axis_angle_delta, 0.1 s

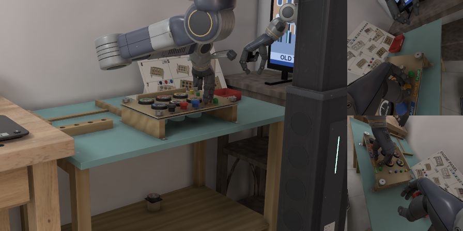R 376 -270 173, 0 0 -100, 77 64 0, 25, tips 15 27 124, 24 67 125, 6 66 125, -10 40 66, -21 39 59. L 385 -56 95, 0 2 -100, -64 77 1, 10, tips 16 -34 124, 25 -57 126, 6 -59 125, -10 -43 56, -22 -42 51. Base. Camera -841 1024 500, 76 -58 -27, -61 -80 1

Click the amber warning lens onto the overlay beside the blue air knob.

right rotation: -0.99 -0.15 0.01 0.1; thumb: 0.0 0.1 0.0; index: 0.0 0.1 0.0; middle: 0.0 0.0 0.0; ring: 0.0 0.0 0.0; little: 0.0 0.0 0.0
left position: 0.0 0.0 -0.3; gripper: 0.0; thumb: 0.1 -1.1 -0.3; index: -0.1 0.5 -0.2; middle: 0.0 0.5 -0.2; ring: 0.0 0.0 0.0; little: 0.0 0.0 0.0
